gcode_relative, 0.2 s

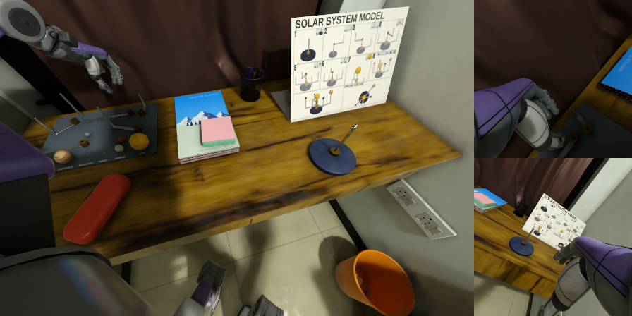R 399 -336 201, 21 15 -97, 79 56 26, 96, tips 15 -12 123, 21 106 124, 4 106 125, -13 107 122. L 406 618 127, 0 -1 -100, -90 -44 0, 33, tips 15 -23 124, 23 -71 125, 6 -71 125, -10 -41 66. Base. Head 30 55. Camera 182 36 417, 50 29 -82, 50 -87 0

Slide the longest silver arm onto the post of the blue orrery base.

T2 G91 G1 X-2.2 Y6.4 Z-36.7 A0.2 B0.1 C0.5 S33.1
